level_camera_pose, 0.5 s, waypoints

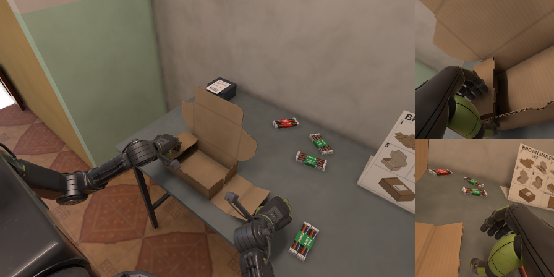R 185 681 387, 4 89 46, 82 -29 48, 48, tips 15 15 124, 21 79 125, 4 79 125, -12 79 122, -28 81 110. L -133 679 606, 1 96 26, -42 24 -87, 52, tips 15 -13 125, 21 -80 125, 4 -81 125, -12 -81 122, -27 -83 110. Base. Camera 759, 0 70 72, 100 0 0
R546670347504589546582471548048t500500500i500500500m500500500r500500500l500500500 L467670402501596526458524413052t500500500i500500500m500500500r500500500l500500500 B500500500

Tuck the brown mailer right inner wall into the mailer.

R543682349497581559583469547050t500499500i500501500l500499500 L466673401499597523458520411037i500500501m500511500
